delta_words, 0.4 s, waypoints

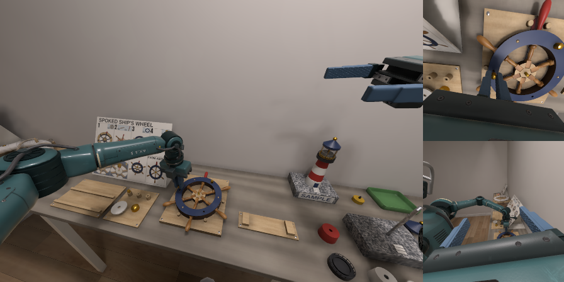R 238 35 260, -98 7 17, 16 -13 98, 110. L -135 455 412, 1 100 -1, 94 -1 -33, 11. Base. Camera 520, 0 51 86, 100 0 0

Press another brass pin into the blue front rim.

R right 0 L down 10 ccw 1 close 11 B500500500
